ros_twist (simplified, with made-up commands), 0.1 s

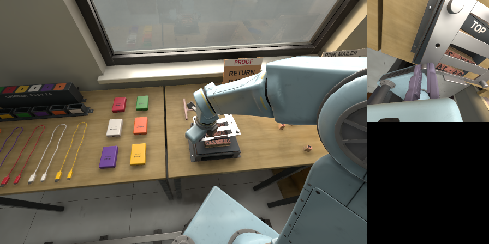R 264 348 128, -1 0 -100, 99 -13 -1, 12. Base. Camera -4 229 628, 45 35 -82, 62 -78 0

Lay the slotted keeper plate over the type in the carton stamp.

twist: {linear: {x: -0.035, y: -0.015, z: -0.033}, angular: {x: -0.04, y: -0.01, z: -0.20}}
gripper: {position: 0.008}
cmd_vel: {linear: {x: 0.000, y: 0.000}, angular: {z: 0.00}}
